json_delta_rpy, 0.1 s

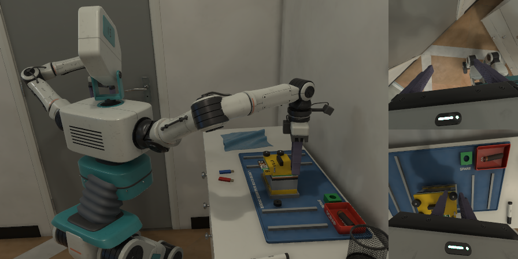R 196 -665 113, 0 0 -100, -95 -32 0, 34. L 334 338 157, 0 0 -100, 0 -100 0, 128. Base. Camera -716 -867 610, 79 50 -37, 52 -85 -6

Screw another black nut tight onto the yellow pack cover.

{"right": {"grip": 0.14}}
